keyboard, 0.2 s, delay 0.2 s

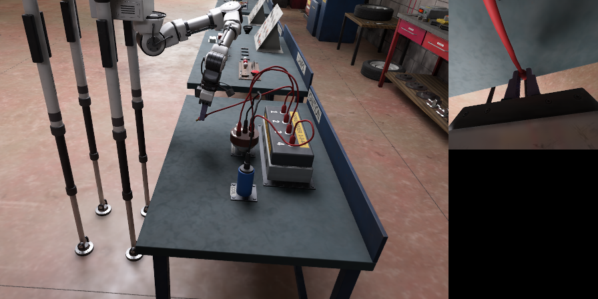R -49 595 1196, -18 98 2, -10 0 -100, 14. Base. Camera 1502, 3 53 85, 100 -6 0

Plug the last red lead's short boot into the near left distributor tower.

> d10 r7 s3 q1 l8 x14
